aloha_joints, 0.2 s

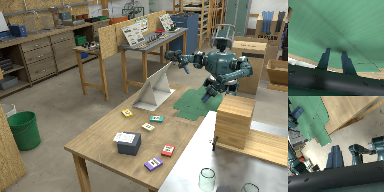R joints 111 79 -85 123 -58 67 -110, 386 -205 903, 28 63 -73, -28 -67 -69, 0. L joints 103 15 -106 49 -56 56 -27, 685 48 818, 35 -49 -80, 81 59 -1, 30. Torso joints 148. Base. Camera 2272 485 1696, -75 -47 -46, -51 86 -4
[1.791, 0.261, -1.846, 0.847, -0.983, 0.969, -0.477, 0.28, 1.933, 1.381, -1.484, 2.152, -1.021, 1.175, -1.916, 0.00, 0.148, 0.000, 0.000, 0.000]

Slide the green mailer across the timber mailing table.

[1.786, 0.261, -1.849, 0.850, -0.985, 0.966, -0.476, 0.28, 1.932, 1.378, -1.485, 2.148, -1.020, 1.175, -1.917, 0.00, 0.147, 0.000, 0.000, 0.000]
